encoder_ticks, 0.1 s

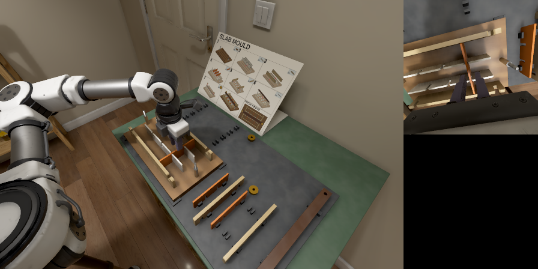R joints -86 99 79 128 76 93 -43, 585 130 113, 0 0 -100, 0 -100 0, 21. Torso joints 602. Base. Camera 412 -240 596, 40 53 -74, 77 -64 -4
1071,3177,2942,3500,2907,3111,1555,21,602,0,0,2048

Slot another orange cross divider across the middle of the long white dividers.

1123,3213,2900,3507,2852,3118,1486,21,602,0,0,2048
